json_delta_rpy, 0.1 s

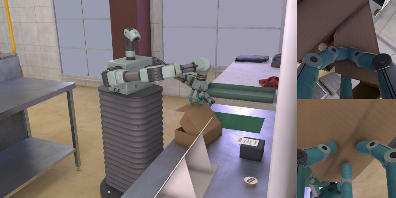R 535 21 224, -17 0 -98, -98 -1 17, 34, tips 0 -25 147, 22 13 147, -22 13 147. L 536 122 134, 56 -66 -51, 83 39 41, 5, tips 0 9 147, 7 -2 145, -14 -9 149. Base. Camera 1459 -1512 846, -61 72 -32, 77 64 -3

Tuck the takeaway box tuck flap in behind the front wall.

{"right": {"position": {"x": -0.2, "y": -0.3, "z": -0.9}}, "left": {"grip": 0.00}}
